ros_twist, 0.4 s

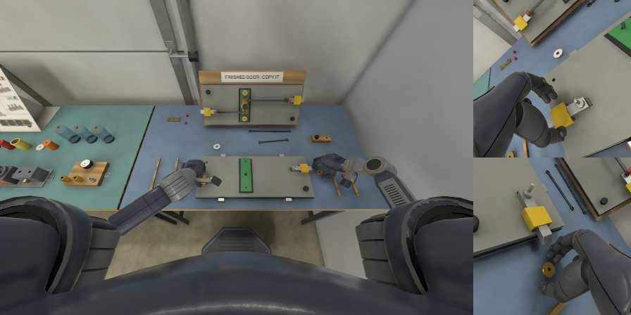R 411 -386 16, 0 0 -100, 82 57 0, 37, tips 15 21 124, 24 73 126, 7 73 125, -10 40 66, -22 39 59. L 358 147 74, -1 0 -100, -100 -2 1, 48, tips 15 -15 124, 24 -78 125, 7 -79 125, -10 -40 66, -21 -39 60. Base. Head 0 60. Camera 99 -1 693, 50 0 -87, 0 -100 0

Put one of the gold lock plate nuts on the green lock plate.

right_twist: {linear: {x: 0.000, y: 0.000, z: -0.001}, angular: {x: 0.00, y: 0.00, z: 0.00}}
right_gripper: {position: 0.027}
right_thumb: {thumb_x: 0.000, thumb_y: 0.013, thumb_z: 0.000}
right_index: {index_x: 0.000, index_y: -0.015, index_z: 0.000}
right_middle: {middle_x: 0.000, middle_y: -0.013, middle_z: 0.000}
right_ring: {ring_x: 0.000, ring_y: 0.000, ring_z: 0.000}
right_little: {little_x: 0.000, little_y: 0.000, little_z: 0.000}
left_twist: {linear: {x: 0.000, y: 0.000, z: 0.000}, angular: {x: 0.00, y: 0.00, z: 0.00}}
left_gripper: {position: 0.048}
left_thumb: {thumb_x: 0.000, thumb_y: 0.000, thumb_z: 0.000}
left_index: {index_x: 0.000, index_y: 0.000, index_z: 0.000}
left_middle: {middle_x: 0.000, middle_y: 0.000, middle_z: 0.000}
left_ring: {ring_x: 0.000, ring_y: 0.000, ring_z: 0.000}
left_little: {little_x: 0.000, little_y: 0.000, little_z: 0.000}
cmd_vel: {linear: {x: 0.000, y: 0.000}, angular: {z: 0.000}}
head: {pan: 0.00, tilt: 0.00}
